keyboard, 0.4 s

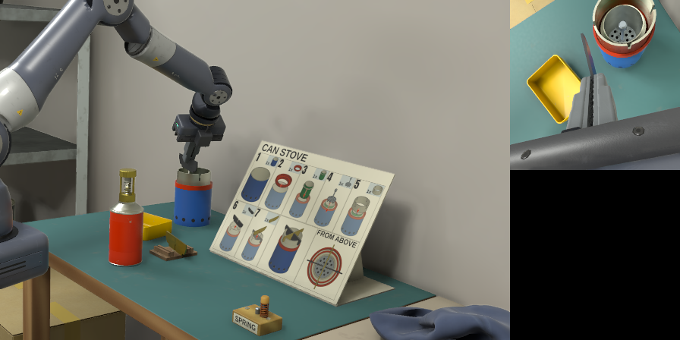R -135 368 1850, -25 83 50, 89 0 45, 2. Camera 558, 1 21 98, 100 -6 0

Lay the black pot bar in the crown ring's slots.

> d10 f2 w78 e2 x2
